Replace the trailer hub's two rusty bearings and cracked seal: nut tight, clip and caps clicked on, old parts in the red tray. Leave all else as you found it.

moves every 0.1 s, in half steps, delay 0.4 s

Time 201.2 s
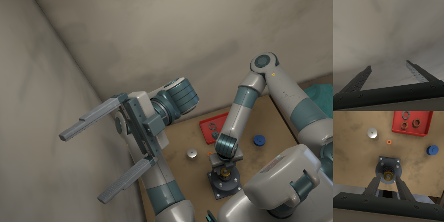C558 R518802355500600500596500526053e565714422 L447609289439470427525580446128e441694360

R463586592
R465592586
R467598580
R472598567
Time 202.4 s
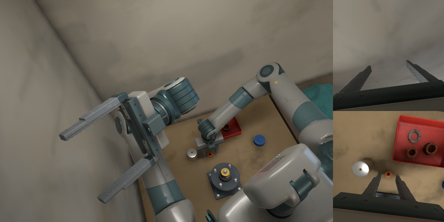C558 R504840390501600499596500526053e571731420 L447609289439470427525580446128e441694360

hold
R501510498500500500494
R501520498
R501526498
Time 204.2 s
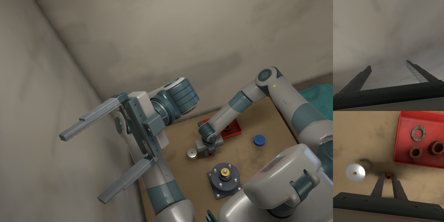C558 R503845390500600500597500526027e571735419 L447609289439470427525580446128e441694360

R518390456
R523392442500498500500
R529398432e500442510
R532406424e492446507
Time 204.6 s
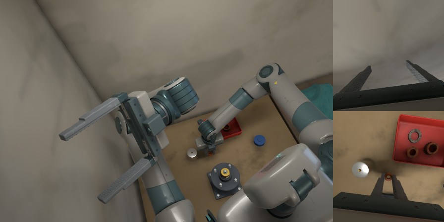C558 R504835389500600500597500526027e572727422 L447609289439470427525580446128e441694360

R534412418
R536420412
R538428409
R537442410
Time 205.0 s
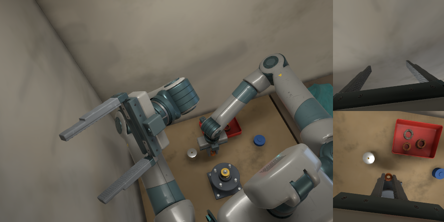C558 R508817379499600501597501526027e573717424 L447609289439470427525580446128e441694360

R535458416
R528478433
R519498452
R512508471e485508496
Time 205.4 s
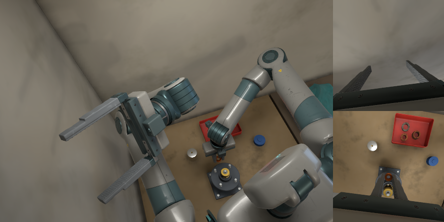C558 R514803364499600500596501526027e568712423 L447609289439470427525580446128e441694360

R505508486e496506499
Re500498500
hold
hold
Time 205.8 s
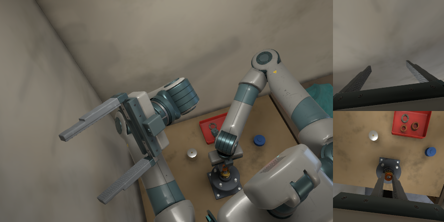C558 R518800353500600500596500526027e563714422 L447609289439470427525580446128e441694360

hold
R501508498
R501518498
R501528498
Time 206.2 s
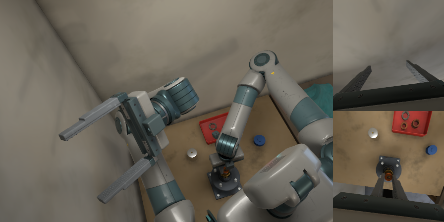C558 R519801353500600500596500526027e562713422 L447609289439470427525580446128e441694360

R501530498
R501530498
R502528497
R502526497
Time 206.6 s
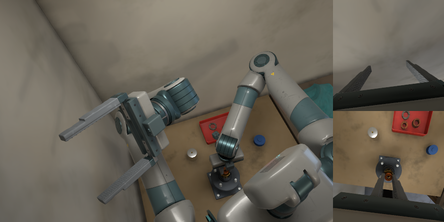C558 R519803353500600500596500526027e563716421 L447609289439470427525580446128e441694360

hold
hold
hold
hold
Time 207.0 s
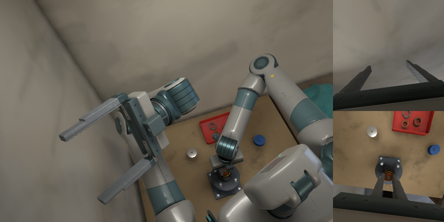C558 R519806353499600501596501526028e563718421 L447609289439470427525580446128e441694360

R501506498
R501498498
R501496498
hold
hold
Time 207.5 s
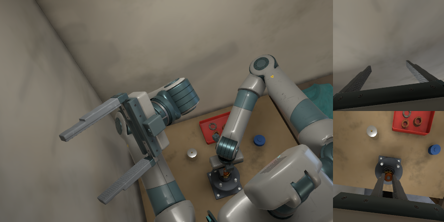C558 R519806353500600500596500526027e563718421 L447609289439470427525580446128e441695360

hold
hold
R501496498500500500540
R501496498500500500540
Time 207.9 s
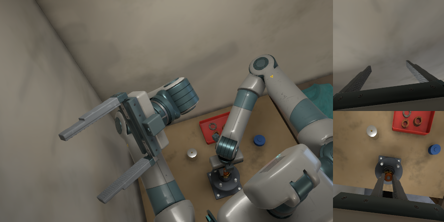C558 R519806353500600500596500526027e563718421 L447609289439470427525580446128e441694360

R501496498500500500536
hold
hold
hold
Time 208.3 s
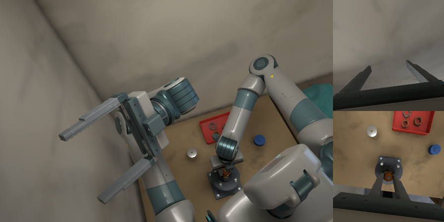C558 R519806353500600500596500526065e563718421 L447609289439470427525580446128e441694360

R501496498
R501482498
R497468500
R482468514
R463480532
R441502556e505476504
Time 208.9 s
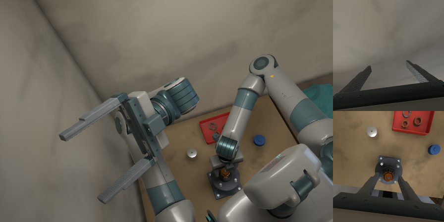C558 R519806353500600500596500526071e563718421 L447609289439470427525580446128e441694360

R424520571
R417534578
R414544578
R417550578
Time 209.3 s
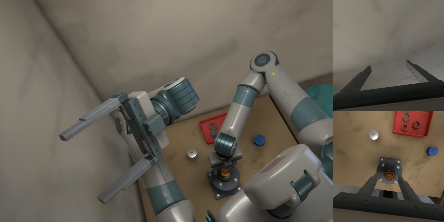C558 R515801356500600500596500526071e563713422 L447609289439470427525580446128e441694360

R417554578
R421556576
R424560571
R434560561
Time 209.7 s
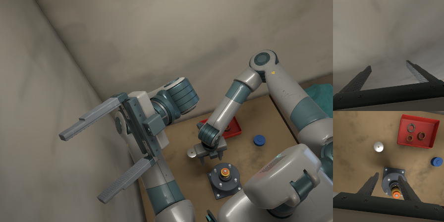C558 R500807370500600500596500526071e561714421 L447609289439470427525580446128e441694360

R447556548
R466546532
R480536517
hold
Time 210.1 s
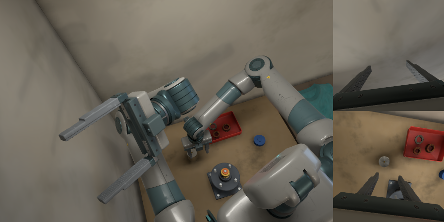C558 R487818383501600499596500526071e556720419 L447609289439470427525580446128e441694360

R497508500
hold
hold
hold
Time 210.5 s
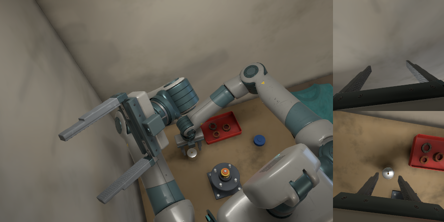C558 R480826389500600500596500526071e553725417 L447609289439470427525580446128e441694360

R503514500
R503532500
R503548500
R501554498
R501548498
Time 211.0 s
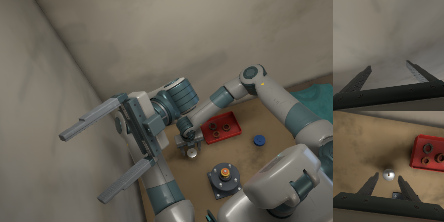C558 R480826389500600500596500526071e553726416 L447609289439470427525580446128e441694360

R501536498
R500520500
hold
hold
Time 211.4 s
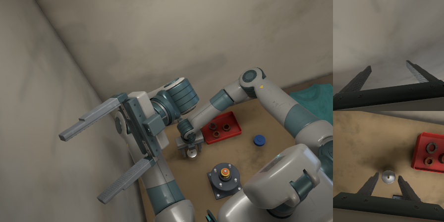C558 R480835389500600500597500526071e553732415 L447609289439470427525580446128e441694360

hold
R501498498500500500460
R501498498500500500460
R501498498500500500460
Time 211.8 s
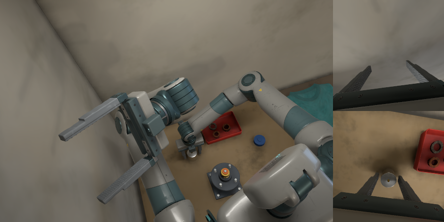C558 R480839389500600500596500526071e552733414 L447609289439470427525580446128e441694360

R501498498500500500490
R501494498500500500490
R502476497500500500490
R506450492e502464511
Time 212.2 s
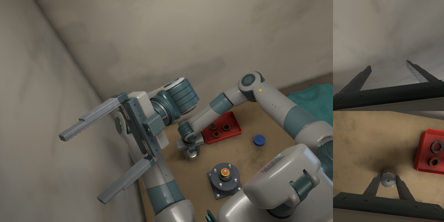C558 R480839389500600500596500526051e552733414 L447609289439470427525580446128e441694360

R520420480
R535398466
R552392451
R563392440
R572400431
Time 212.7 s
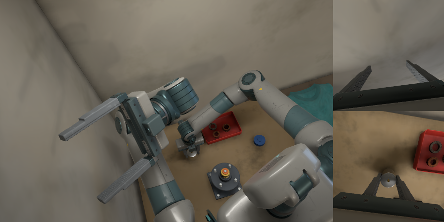C558 R481834389500600500596500526051e553728416 L447609289439470427525580446128e441694360

R576404429
R578410426
R580416423
R584422418e511452506
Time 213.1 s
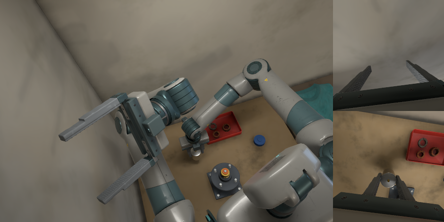C558 R489816380499600500596501526051e559717420 L447609289439470427525580446128e441694360

R584430418
R580444423
R572462431
R553488450
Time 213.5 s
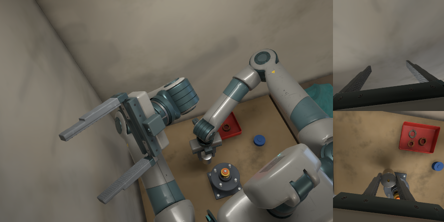C558 R502801368499600500596501526051e563709422 L447609289439470427525580446128e441694360

R532508467
R516512482
hold
hold
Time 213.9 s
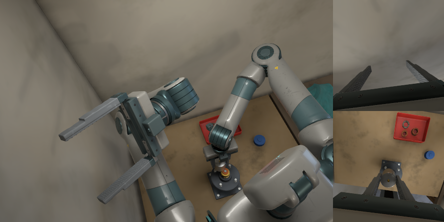C558 R516792355499600500596501526051e563705422 L447609289439470427525580446128e441694360

hold
R503508500
R504520501
R503536502
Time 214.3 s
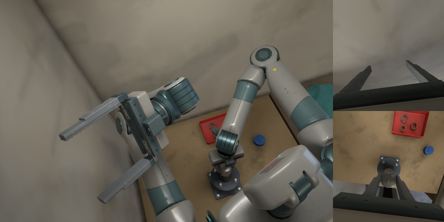C558 R518794353500600500596500526051e562707422 L447609289439470427525580446128e441694360

R502546501
R501548498
R500546497
R500536497
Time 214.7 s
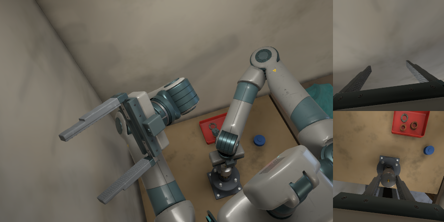C558 R519797353500600500596500526051e563710422 L447609289439470427525580446128e441694360

R500526497
R501524498
R502524497
R501526498
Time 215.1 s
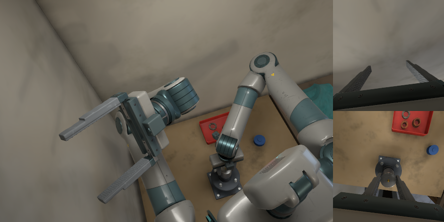C558 R519805353500600500596500526051e563717422 L447609289439470427525580446128e441694360

R501526498
hold
hold
hold
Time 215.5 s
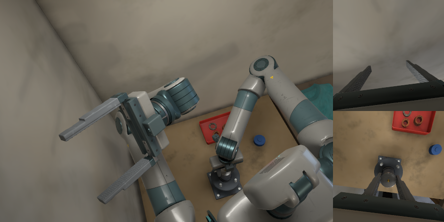C558 R519809353500600500596500526051e563720421 L447609289439470427525580446128e441694360

hold
hold
R501510498
R501504498
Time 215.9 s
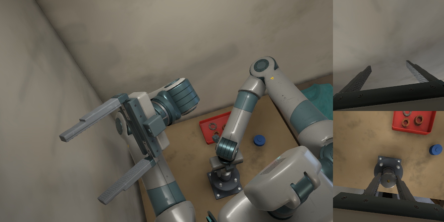C558 R519810353500600500596500526052e564721421 L447609289439470427525580446128e441695360

R501500498e498494499
R501496498
R501494498
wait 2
R501496498500502500525
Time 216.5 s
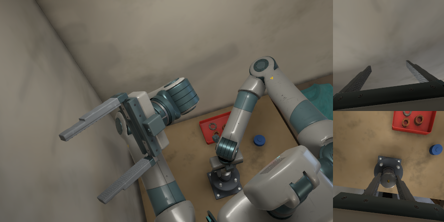C558 R519810353500600500596500526051e563720421 L447609289439470427525580446128e441695360

hold
hold
R502498497
R501496496
R501478496
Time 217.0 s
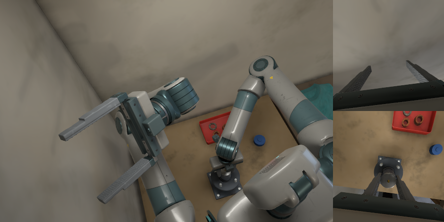C558 R519809353500600500597500526077e563720421 L447609289439470427525580446128e441694360

R501458498
R503438500
R505434504
R521448518
R541468538
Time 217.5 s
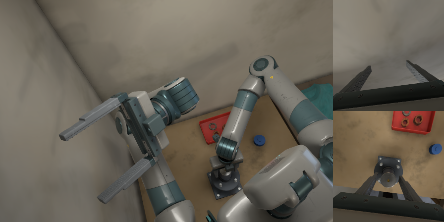C558 R519807353500600500597500526076e563718421 L447609289439470427525580446128e441694360

R565496564e615476524
R580516577e643488522
R586534585e655500514
R588542586e655504504
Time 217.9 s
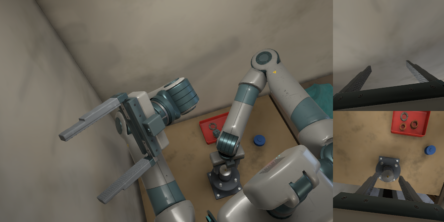C558 R521797355500600500597500526076e568710424 L447609289439470427525580446128e441694360

R586548585e650510493
R583552582e645510486
R582556581
R580560580
